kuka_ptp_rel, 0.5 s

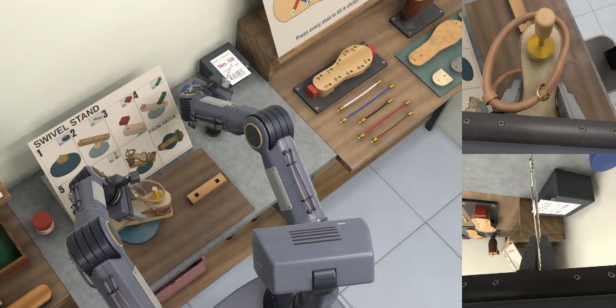R joints 1 60 -6 66 -86 59 -65, 678 -399 983, 32 -76 -57, 92 39 -1, 4. L joints -12 60 -5 74 16 58 65, 528 10 927, -21 -46 -86, -90 43 0, 50. Torso joints 589. Base. Camera -161 325 2590, 35 -32 -88, -62 -78 4

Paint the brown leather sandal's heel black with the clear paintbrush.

R: PTP_REL {A1 0.87, A2 6.54, A3 12.04, A4 -20.00, A5 25.27, A6 20.27, A7 -18.28}
R: GRIP(0.0)
L: GRIP(32.5)
